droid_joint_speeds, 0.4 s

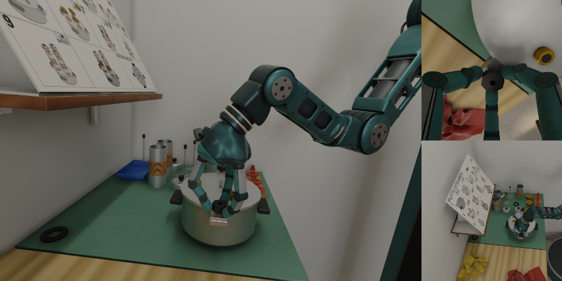R joints -23 28 87 -10 -77 -166, 558 185 127, 0 0 -100, -99 -15 0, 28, tips 0 -22 152, 20 11 152, -19 11 152. Torso joints 726. Base. Camera 576 568 341, 2 -97 -22, -100 -4 7

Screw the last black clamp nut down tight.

[-0.19, 0.17, -0.31, -0.92, -0.42, 1.49, 0.93, 0.000, 0.015, -0.005, -0.017, -0.009, -0.006, 0.016, -0.011, -0.006, 0.000, 0.000, 0.000, 0.000]
